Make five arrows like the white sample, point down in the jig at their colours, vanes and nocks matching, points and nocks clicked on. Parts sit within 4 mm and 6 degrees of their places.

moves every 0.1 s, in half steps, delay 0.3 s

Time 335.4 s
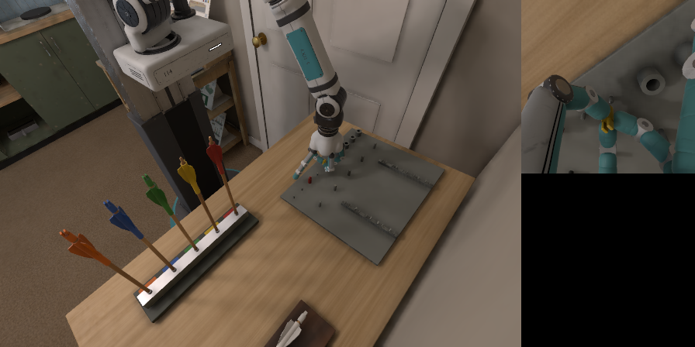C550 R530669396499600500572501431008t500489632i605466636m507509632r492510632l393465635e480521420

R434406436505490510500
R432404435503490508500
R431404436503492508500i499500501l504502503
R430404438503492505500l506502503
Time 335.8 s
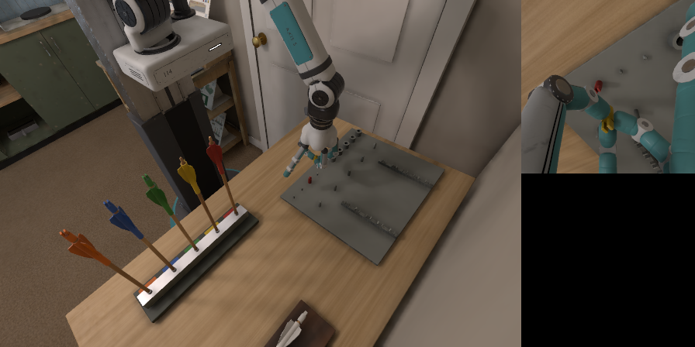C550 R518650384493600503576507435008t500489632i601467640m507509632r492510632l401467640e469507416

R430404438502492504500
R430404438500494503500l502501501
R428404439500494503500l503501501
R427404441499494501500m496497497r504496497l504501502
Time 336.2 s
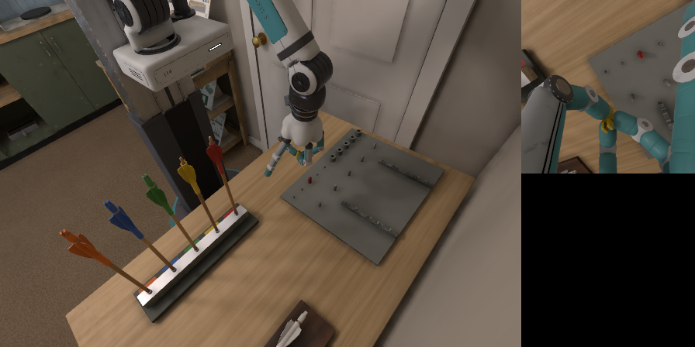C550 R504630371490599504579511440008t500489632i599468640m507509632r492510632l406470643e455495414

R426404442497496500500
R424404444496500499500
R422406447496502496500
R413410450496506496500
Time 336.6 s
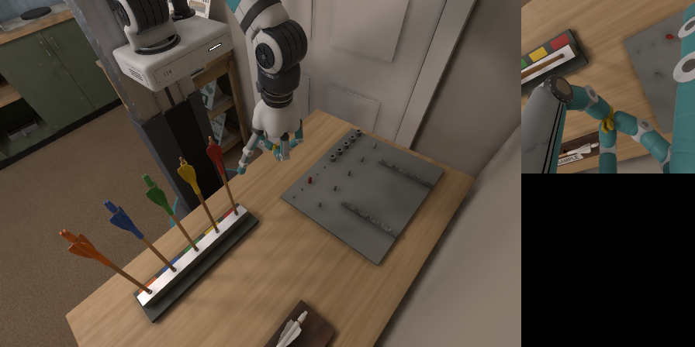C550 R488610358490599503582510443008t500489632i599468640m507510632r493510632l410471645e441485416

R407418454496510496500
R398434458497514495500
R393452461498516493500
R399476466501516493500
